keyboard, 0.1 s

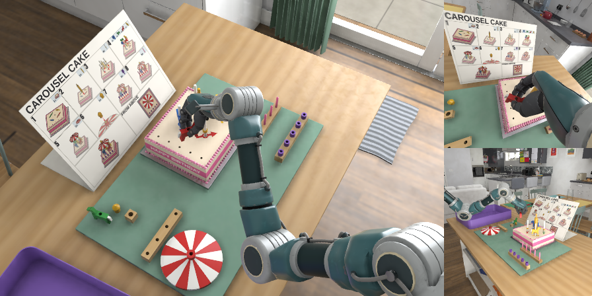R -83 939 703, -35 93 -14, -40 -1 92, 9, tips 15 35 124, 24 60 125, 7 59 126, -10 42 56, -22 42 51. Base. Camera 1143, 0 82 57, 100 0 0

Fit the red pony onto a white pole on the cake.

> d8 r6 w15 e2 x9
